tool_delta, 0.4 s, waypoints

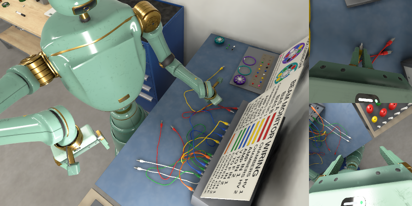R -272 587 216, 0 100 0, -83 0 -55, 110. L 253 970 656, 48 83 26, 46 1 -89, 11. Base. Camera 993, -9 82 56, 99 11 0

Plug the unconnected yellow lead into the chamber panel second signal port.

R500500500 L516521431490500514489 B500500500
